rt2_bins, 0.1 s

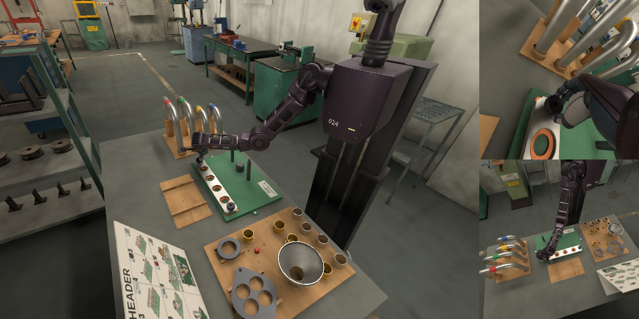R 328 -569 42, 0 1 -100, -53 -85 0, 20, tips 5 24 103, 20 60 105, 4 53 103, -8 36 47, -18 35 43. Base. Camera 785 266 741, -53 -60 -60, -76 65 1

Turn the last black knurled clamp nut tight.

0 128 128 128 128 128 128 164 129 124 128 128 131 128 128 131 128 128 128 128 128 128 128 128 128 128
